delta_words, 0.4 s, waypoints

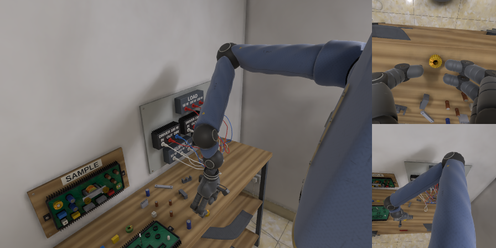R 46 713 723, -11 99 10, -65 1 -76, 37, tips 0 -31 158, 15 29 160, -15 29 160. Base. Camera 750, -2 40 92, 100 6 0

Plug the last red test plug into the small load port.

R right 2 down 28 near 2 tipaway 0 open 1t500500500i500500500m500500500 B500500500
